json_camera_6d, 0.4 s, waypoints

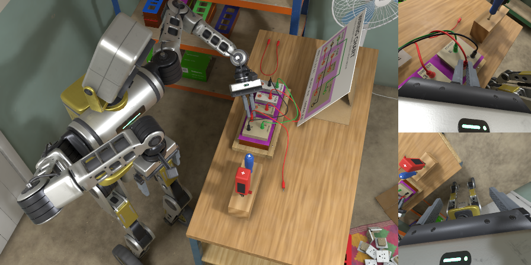R -103 116 1268, 8 56 82, -66 65 -38, 110. L 190 -69 1729, 21 97 10, -98 21 -5, 9. Base. Camera 1505, -7 -56 -82
{"right": {"position": [-0.103, 0.116, 1.268], "rotation": [0.750, 0.511, -0.420, -0.657, 0.649, -0.384], "gripper": 0.110}, "left": {"position": [0.190, -0.069, 1.729], "rotation": [0.073, 0.086, -0.994, -0.975, 0.215, -0.053], "gripper": 0.009}, "base": [0.000, 0.000, 0.000]}

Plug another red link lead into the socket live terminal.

{"right": {"position": [-0.102, 0.116, 1.268], "rotation": [0.750, 0.511, -0.420, -0.657, 0.648, -0.385], "gripper": 0.110}, "left": {"position": [0.191, -0.062, 1.740], "rotation": [0.075, 0.090, -0.993, -0.975, 0.215, -0.054], "gripper": 0.000}, "base": [0.000, 0.000, 0.000]}
